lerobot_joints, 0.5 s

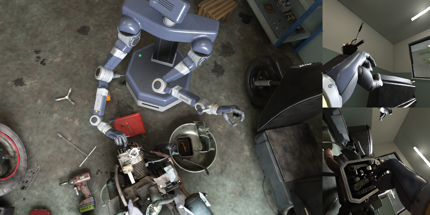R joints 29 47 -59 41 -36 60 31, 660 -77 342, 70 57 -43, -20 73 65, 1, tips 14 39 123, 24 58 126, 6 51 123, -10 42 56, -22 42 51. L joints -41 52 83 113 -35 15 14, 453 483 677, 66 75 4, 41 -31 -86, 12, tips 18 -28 106, 17 -66 108, 6 -43 74, -10 -40 66, -22 -39 60. Torso joints 23. Base. Camera 881 62 1641, -38 1 -92, -24 97 11
{"right_j1.pos": 29.4, "right_j2.pos": 47.2, "right_j3.pos": -59.2, "right_j4.pos": 41.1, "right_j5.pos": -36.2, "right_j6.pos": 59.7, "right_j7.pos": 31.3, "right_grip.pos": 1, "right_thumb_x.pos": 13.6, "right_thumb_y.pos": 38.5, "right_thumb_z.pos": 123.4, "right_index_x.pos": 24.3, "right_index_y.pos": 58.1, "right_index_z.pos": 126.1, "right_middle_x.pos": 5.7, "right_middle_y.pos": 51.4, "right_middle_z.pos": 123.3, "right_ring_x.pos": -9.8, "right_ring_y.pos": 42.4, "right_ring_z.pos": 55.9, "right_little_x.pos": -22.1, "right_little_y.pos": 41.8, "right_little_z.pos": 51.1, "left_j1.pos": -40.5, "left_j2.pos": 51.7, "left_j3.pos": 83.0, "left_j4.pos": 113.2, "left_j5.pos": -35.0, "left_j6.pos": 14.8, "left_j7.pos": 14.3, "left_grip.pos": 13, "left_thumb_x.pos": 17.9, "left_thumb_y.pos": -27.5, "left_thumb_z.pos": 106.1, "left_index_x.pos": 17.5, "left_index_y.pos": -66.5, "left_index_z.pos": 107.6, "left_middle_x.pos": 6.4, "left_middle_y.pos": -43.0, "left_middle_z.pos": 73.6, "left_ring_x.pos": -10.0, "left_ring_y.pos": -40.2, "left_ring_z.pos": 65.8, "left_little_x.pos": -21.5, "left_little_y.pos": -38.9, "left_little_z.pos": 59.6, "t1.pos": 22.9, "forward.pos": 0.0, "left.pos": 0.0, "turn_left.pos": 0.0}

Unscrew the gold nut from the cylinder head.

{"right_j1.pos": 26.9, "right_j2.pos": 63.2, "right_j3.pos": -71.3, "right_j4.pos": 40.9, "right_j5.pos": -56.7, "right_j6.pos": 66.9, "right_j7.pos": 8.9, "right_grip.pos": 0, "right_thumb_x.pos": 18.4, "right_thumb_y.pos": 53.0, "right_thumb_z.pos": 118.1, "right_index_x.pos": 21.4, "right_index_y.pos": 44.3, "right_index_z.pos": 121.2, "right_middle_x.pos": 5.7, "right_middle_y.pos": 50.3, "right_middle_z.pos": 123.8, "right_ring_x.pos": -10.3, "right_ring_y.pos": 42.8, "right_ring_z.pos": 55.5, "right_little_x.pos": -21.8, "right_little_y.pos": 41.9, "right_little_z.pos": 51.1, "left_j1.pos": -40.5, "left_j2.pos": 51.8, "left_j3.pos": 82.9, "left_j4.pos": 113.1, "left_j5.pos": -35.0, "left_j6.pos": 14.8, "left_j7.pos": 14.3, "left_grip.pos": 13, "left_thumb_x.pos": 17.8, "left_thumb_y.pos": -27.5, "left_thumb_z.pos": 106.0, "left_index_x.pos": 17.4, "left_index_y.pos": -66.6, "left_index_z.pos": 107.6, "left_middle_x.pos": 6.4, "left_middle_y.pos": -43.9, "left_middle_z.pos": 73.0, "left_ring_x.pos": -10.0, "left_ring_y.pos": -40.1, "left_ring_z.pos": 65.8, "left_little_x.pos": -21.6, "left_little_y.pos": -39.0, "left_little_z.pos": 60.0, "t1.pos": 22.6, "forward.pos": 0.0, "left.pos": 0.0, "turn_left.pos": 0.0}
